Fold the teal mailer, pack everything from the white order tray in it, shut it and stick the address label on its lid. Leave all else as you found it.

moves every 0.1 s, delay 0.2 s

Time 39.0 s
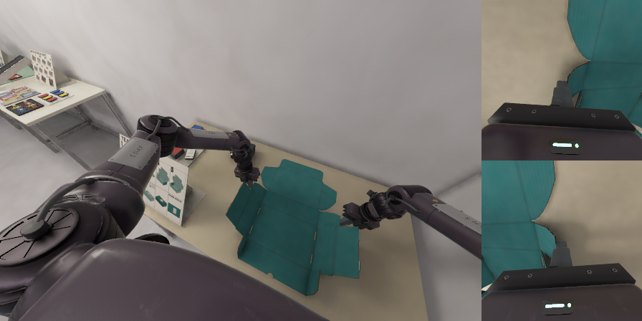C549 R607676311479597511587524457000e616570239 L513676356522597490587476458000e444569328 E526549

R474488512 L525489487
R474492511 L524492487
R473496511 L525496486
R473501510 L525501486
R474506511 L524506487
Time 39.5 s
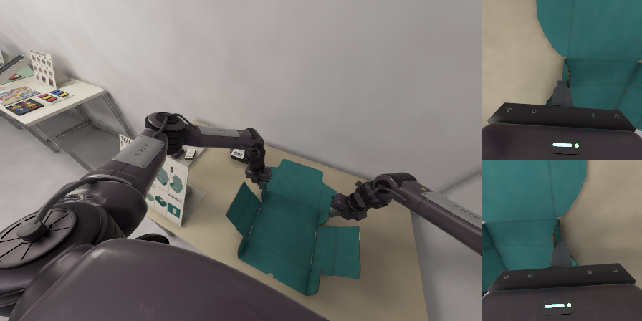C549 R594670317478597511587524458000e614569242 L526670350522597489587476458000e450568329 E526549

R476512510 L523511487
R477515510 L521515488
R480518508 L518519490
R484520506 L514520492
R489519503 L509518494
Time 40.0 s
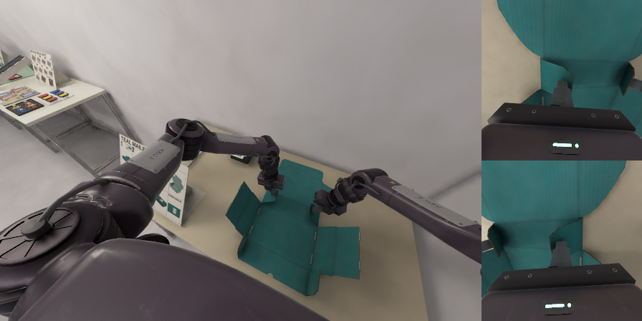C549 R580675324478597510587524458000e608573250 L539675343522597489587476458000e462572327 E526549

R493514502 L505514495
R496507500 L502508497
R498502499
hold
hold
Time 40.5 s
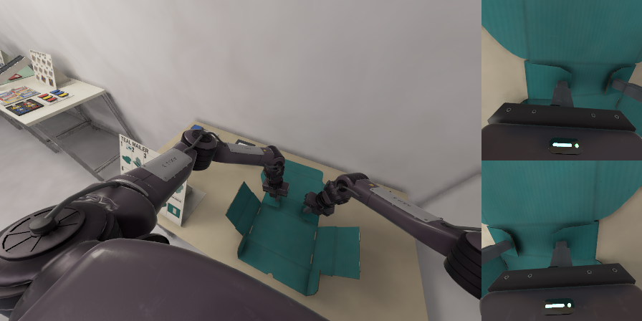C549 R575684326478597511587524458000e602578254 L544684340522597489587476458000e469578323 E526549

hold
R499503499 L499503499
R499504499 L499504499
R501497498 L498497499
R503489497 L495488500
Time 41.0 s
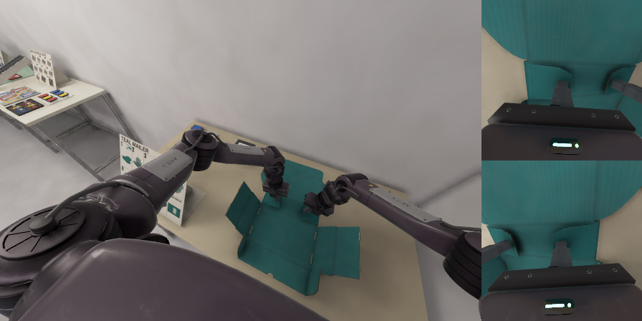C549 R575684326478597511587524458000e602579255 L545684341522597489587475458000e470578323 E526549

R508480495 L490479503
R513474493e513483494 L485475506
R518475489 L479475508e482483509
R522478487 L476478510
R525484486 L473485511
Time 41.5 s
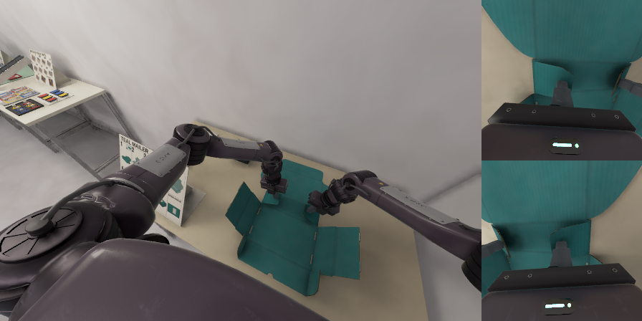C549 R579677324478597511587524458000e606574251 L541677342522597489587476458000e463574326 E526549

R526490487 L472491512
R526497487 L473496512
R523497488 L476497510
R516483490 L482486505
R507469493500502499540 L489472497501500501500
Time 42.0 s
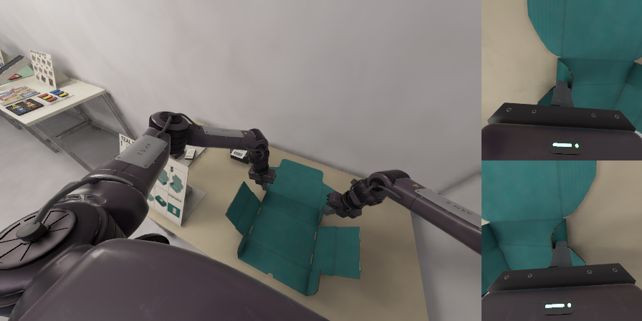C549 R593670318478597511587524458000e614568243 L527669349522597489587476458000e451567329 E526549

R489472493497511493540 L495472478502500504500
R471483492493521487540 L498480461503500506500
R460491493493526484540 L494488454503500506500
R457495494494528484540e477500536 L488493454502500504500
R453500494497530488540e473496539 L483498454500500502500
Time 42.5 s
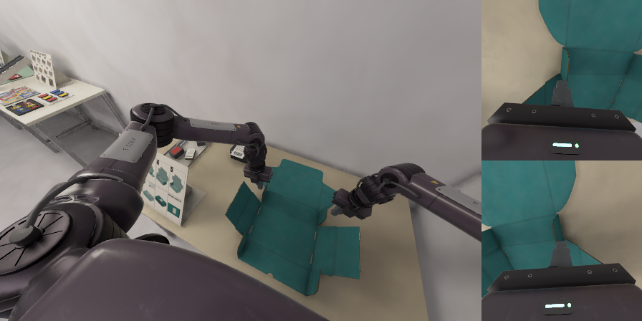C549 R591659314489599509581514443000e616564241 L522659342517598492588481457000e443562330 E526549

R451503494500532493540e472494536 L479499454
R451508493502532502540e481504521 L477500453
R453511495505531510540e492516505 L478499454
R455513495505529516540 L480499453
R457513497504528519532 L481499453e491502497
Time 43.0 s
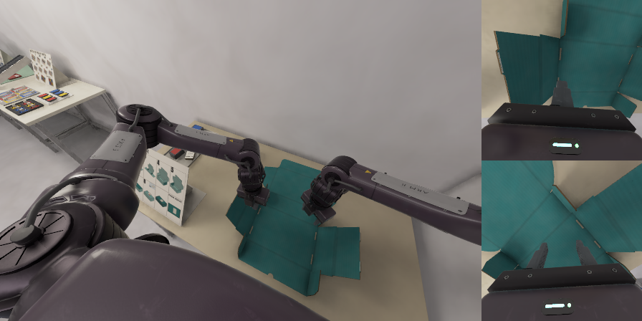C549 R567660311508600504538500407064e606564256 L513658317514599494589485457000e435562328 E526549

R458514498503527520500e503532484 L480500454e494501497
R457514498501527521500 L479500455e494504498
R457514497499526521500 L478500455e496509497
R461515498499523519500 L478502456e498511497
R473521498499516514500 L482508463
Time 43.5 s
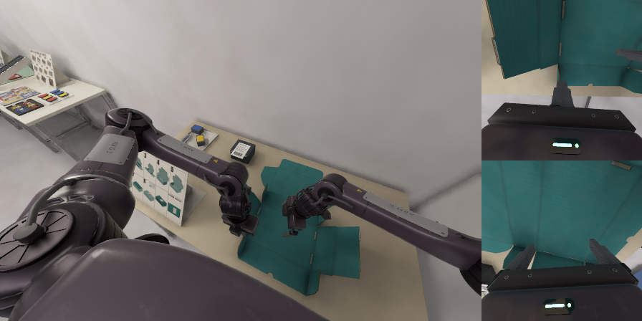C549 R542668310479597513482509402110e606579250 L501657292514599494589485457000e429564327 E526549

R486526498499509508500 L488515472
R495527499 L494522485
R499523500 L499526496
R500513499 L501525502
L501520502
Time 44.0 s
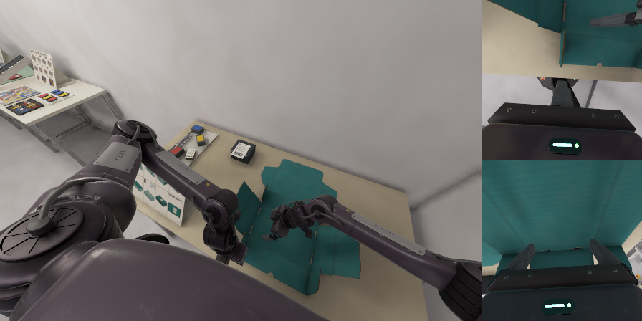C549 R529680310463591518456500410110e603591246 L493664276513599494589485457000e429572325 E526549

L500511500
L500503499
hold
hold
hold
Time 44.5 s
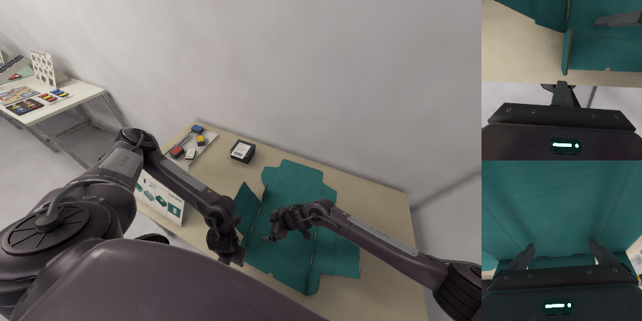C549 R529684310463591518456500410110e602592245 L493673276513599494589485457000e428576323 E526549

hold
hold
L501500498
hold
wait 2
R500504499
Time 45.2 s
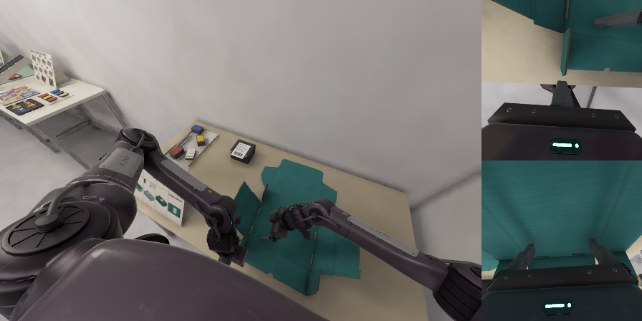C549 R529684310463591518456500410110e602592245 L494673276513599494589485457000e429576323 E526549

R500508499 L500499500
R499509498 L501499502
R499507499 L502499505
R499508499 L503499507
L503498507
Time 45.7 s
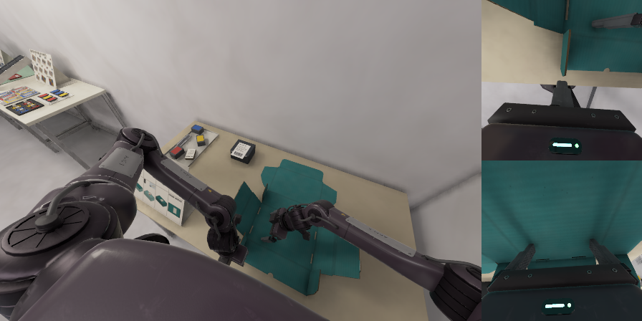C549 R529686310462591518456500410110e601593245 L494673277513599494589485457000e428576324 E526549

L504495508
L505491511
L507488515
L509486519
L511487523e505486505
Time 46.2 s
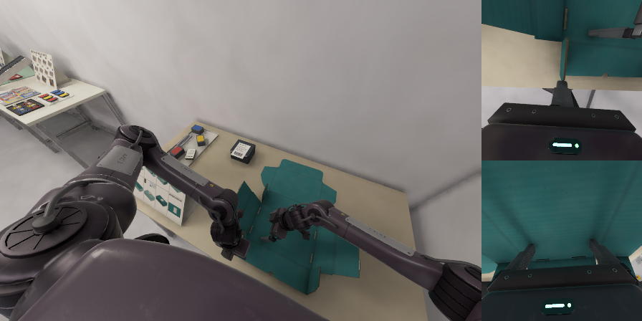C549 R530686311462591518456500410110e601593246 L496671282513599493589485457000e429574325 E526549

L512489528
L514493531
L514497531
L514503530
L513507529
